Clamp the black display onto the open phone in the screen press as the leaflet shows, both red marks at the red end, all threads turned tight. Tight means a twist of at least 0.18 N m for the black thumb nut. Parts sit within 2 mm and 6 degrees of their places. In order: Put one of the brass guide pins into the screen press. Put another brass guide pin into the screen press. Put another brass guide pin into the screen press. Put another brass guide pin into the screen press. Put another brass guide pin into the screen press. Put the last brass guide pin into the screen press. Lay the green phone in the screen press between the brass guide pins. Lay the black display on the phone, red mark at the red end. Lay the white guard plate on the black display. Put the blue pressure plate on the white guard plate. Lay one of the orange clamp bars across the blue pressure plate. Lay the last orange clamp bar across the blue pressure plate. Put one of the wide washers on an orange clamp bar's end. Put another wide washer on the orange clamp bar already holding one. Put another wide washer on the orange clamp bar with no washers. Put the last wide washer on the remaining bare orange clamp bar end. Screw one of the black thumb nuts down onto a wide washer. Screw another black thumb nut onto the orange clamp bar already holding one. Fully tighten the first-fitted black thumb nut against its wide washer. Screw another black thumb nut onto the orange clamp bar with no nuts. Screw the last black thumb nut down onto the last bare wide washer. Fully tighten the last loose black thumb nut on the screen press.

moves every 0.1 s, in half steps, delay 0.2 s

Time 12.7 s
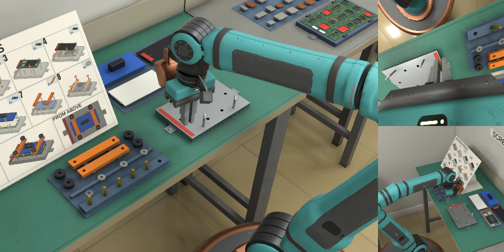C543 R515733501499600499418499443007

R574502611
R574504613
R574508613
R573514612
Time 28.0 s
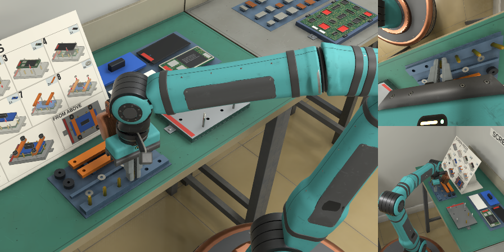C543 R483744463500600500418500443007

R537434541
R559440566
R574450582
R584464593
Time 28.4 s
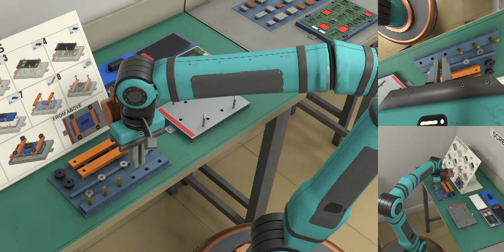C543 R487735467500600500418500442007

R588472597
R589478599
R589482599
R586488597
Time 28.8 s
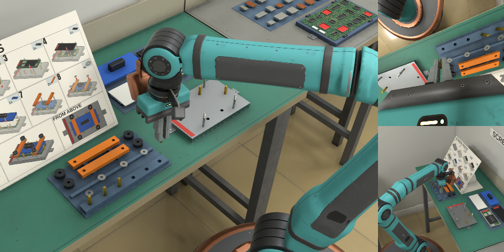C543 R500729482499600499418499443007

R585492594
R584496593
R582500592
R582504592
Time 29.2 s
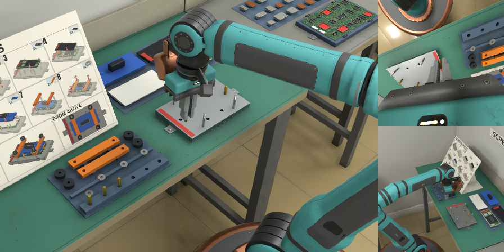C543 R515727499499600499418499443007

R582510595
R580520591
R573534583
R557546565
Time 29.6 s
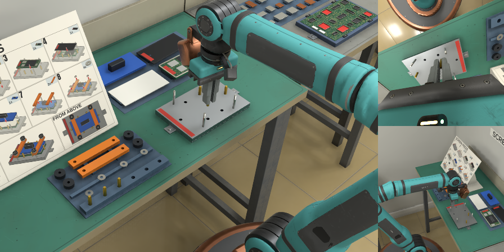C543 R528728514499600499418499443007

R534552539
R516544516
R505526503
hold
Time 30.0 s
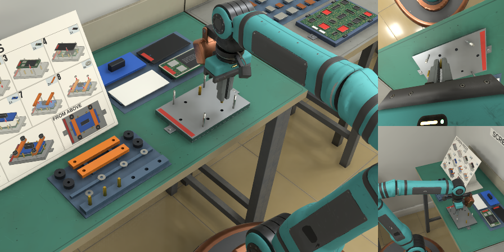C543 R537735524500600500418500443007

hold
hold
R503510500
R503520500
R503526500
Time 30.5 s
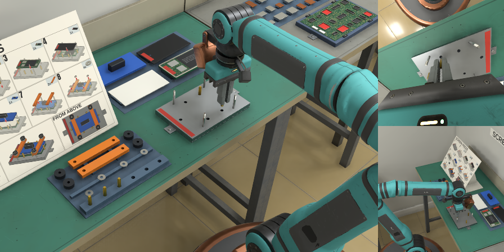C543 R537738524500600500418500442007

R501526498
R501524498
R501520498
R500514500
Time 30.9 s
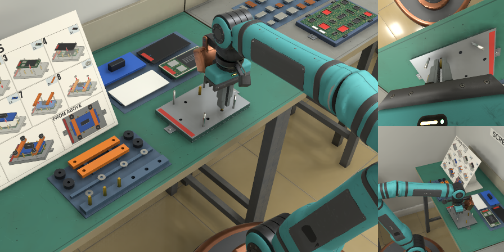C543 R537742525500600500418500442007

hold
hold
hold
R501500498500500500513
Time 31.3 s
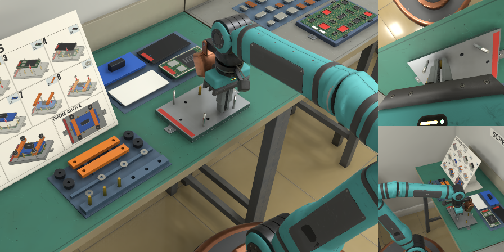C543 R537744524500600500418500442007

hold
hold
hold
hold
hold
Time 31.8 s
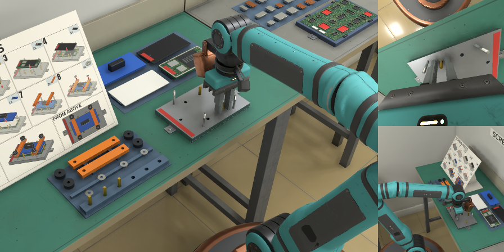C543 R537745524500600500418500442020

hold
hold
hold
R500480500
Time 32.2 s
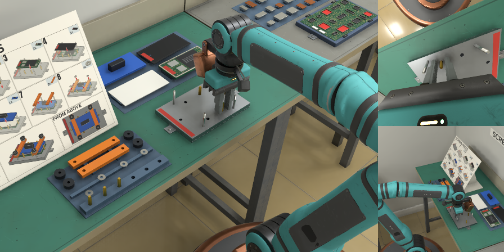C543 R537745524500600500418500442020

R500458500
R496434495
R489422488
R471434465
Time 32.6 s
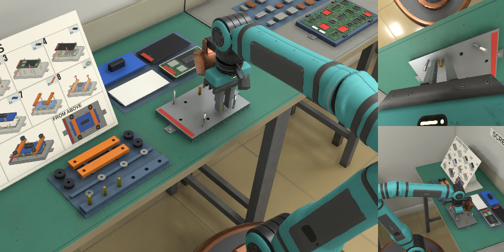C543 R537742524500600500418500442020

R449452440
R433472421
R425484413
R420492409
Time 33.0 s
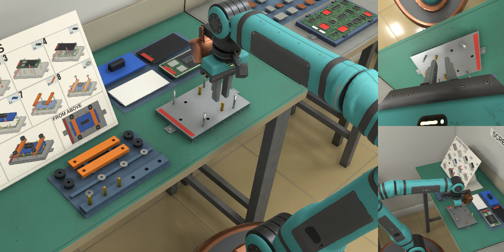C543 R533731520500600500418500443020

R418494408
R418498405
R418500405
R414502403
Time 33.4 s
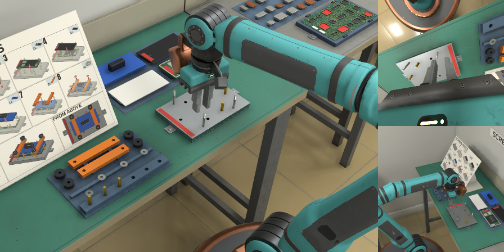C543 R520729505501600501418501442020

R411502400
R411504398
R411508398
R411512398
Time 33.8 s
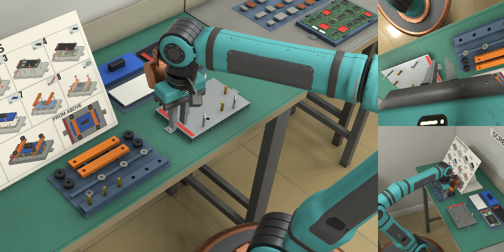C543 R506729489501600501418501442020

R411512398
R412516399
R414520403
R427524416
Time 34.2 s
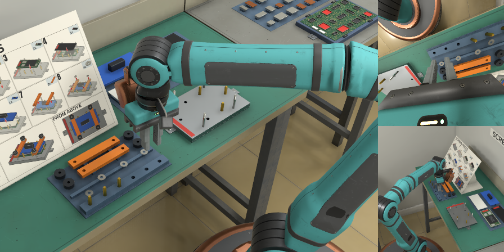C543 R491730472500600501418501442020

R445526436
R467522460
R485514480
R494506491
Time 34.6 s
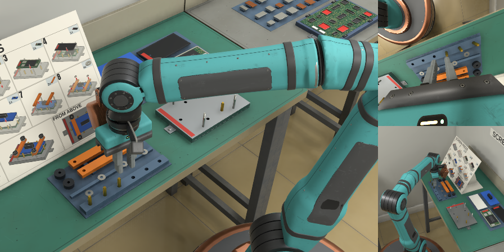C543 R478734458500600501418501442020

hold
hold
hold
R503518502
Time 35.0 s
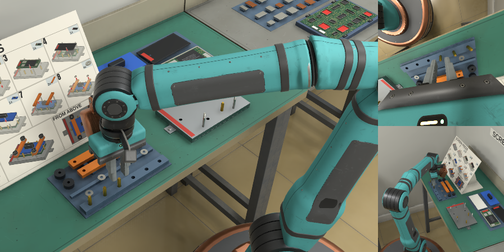C543 R476736455500600500418500442020

R502536504
R502542504
R500534503
R502520501
hold
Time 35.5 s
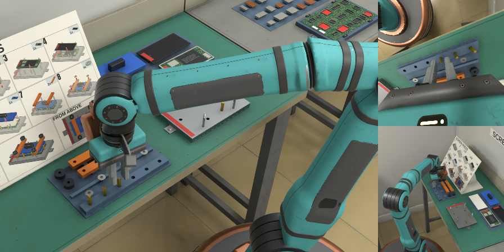C543 R476741456500600500418500442020

R501502498
R501500498500500500480
hold
hold
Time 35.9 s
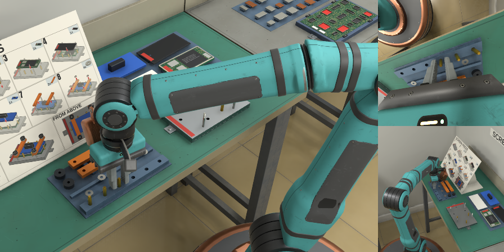C543 R476743456500600500418500442020

hold
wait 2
R503478500
R505460503
R516448526
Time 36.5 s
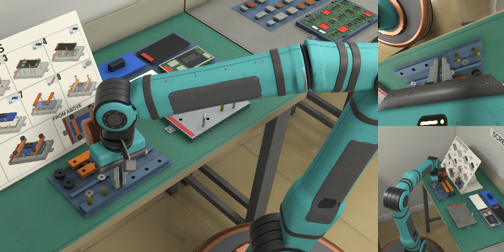C543 R476744456500600500418500442007

R528450554
R543460584
R552468603
R558474612
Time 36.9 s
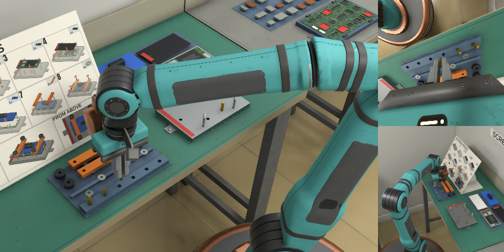C543 R477737460500600500418500442007

R560478616
R562484617
R562486620
R562490620
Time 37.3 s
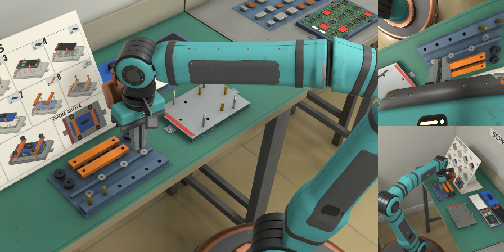C543 R486732478500600499418499443007

R562492620
R562494620
R562496620
R562500620
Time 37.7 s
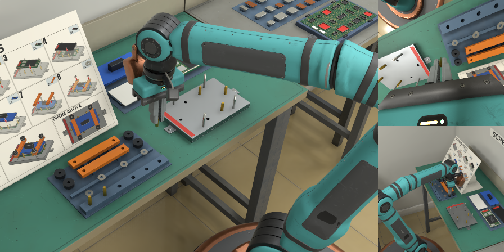C543 R496730498500600499418499443007

R561504619
R557512611
R550522596
R533532565
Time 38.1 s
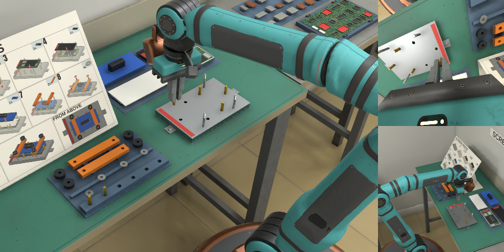C543 R507730518499600499418499443007

R519540533
R508530510
R503516502
hold
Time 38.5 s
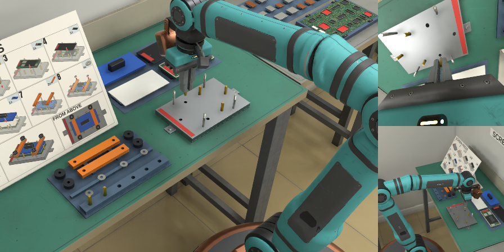C543 R513735531500600499418500443007

hold
hold
R501508498
R501518498
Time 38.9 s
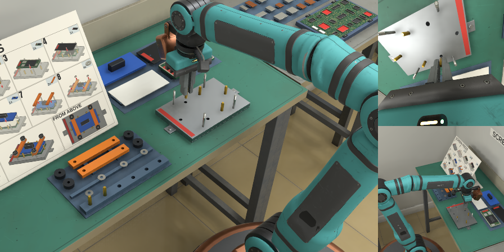C543 R513737532500600500418500442007

R501524498
R500526500
R500522500
R501520498
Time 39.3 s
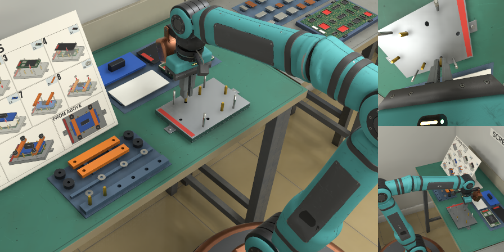C543 R513740532500600500418500442007

R501514498
hold
hold
R501500498502500501513
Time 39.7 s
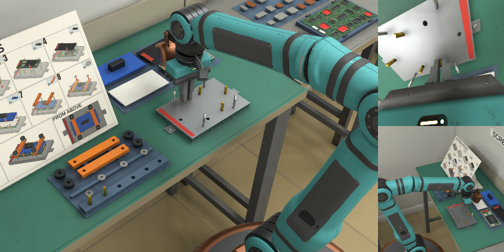C543 R513744531500600500418500442007

hold
hold
R501498498500500500500
hold
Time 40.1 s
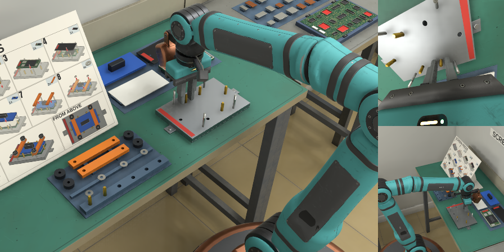C543 R513744531500600500418500442020

hold
hold
hold
hold
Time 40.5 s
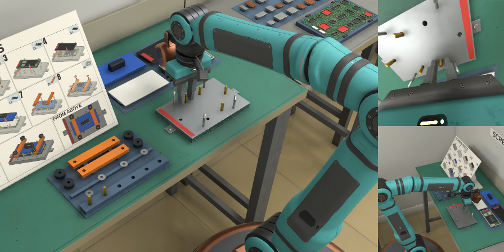C543 R513744531500600500418500442020

R501478498
R501458498
R497434493
R491426481
